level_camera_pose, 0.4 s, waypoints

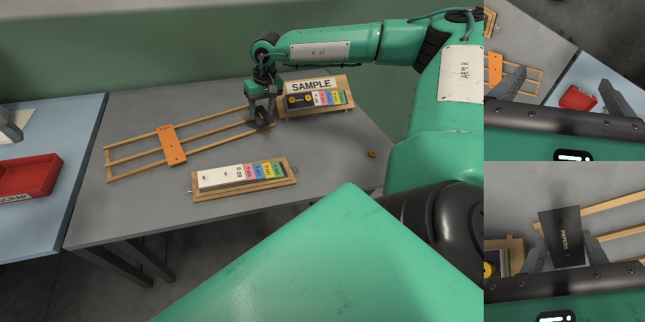R 66 452 581, 0 100 0, -94 0 -33, 54. L -354 193 176, 0 100 0, -83 0 -56, 110. Base. Camera 512, 0 77 64, 100 0 0
R516613395500600500406500467054 L412548294500600500417500444110 B500500500

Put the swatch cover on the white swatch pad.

R507608380500600500401500512044
